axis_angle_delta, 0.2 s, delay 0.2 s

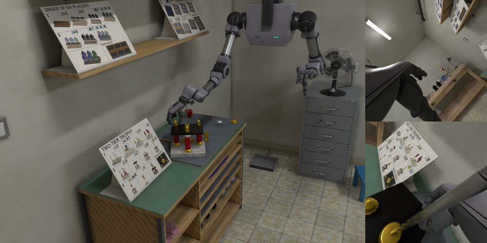R 599 -402 180, 0 1 -100, 64 -77 -1, 23, tips 14 28 124, 22 66 125, 5 65 125, -11 41 59, -27 38 54. L 421 286 427, 76 4 -65, -65 20 -74, 96, tips 15 12 123, 26 -105 124, 5 -106 125, -16 -106 122, -40 -102 103. Base. Camera 2245 536 975, -81 -44 -38, -46 89 -4

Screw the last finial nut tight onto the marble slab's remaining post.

right position: -0.2 0.0 0.0; rotation: 0.00 0.00 1.00 48.6; gripper: 2.5; thumb: 0.1 0.0 -0.1; index: 0.0 0.3 0.0; middle: 0.0 0.2 0.0; ring: 0.0 0.0 0.1; little: 0.0 0.0 0.1
left position: -0.1 -0.1 0.0; rotation: -0.58 0.69 -0.43 0.1
base: 0.0 0.0 0.0
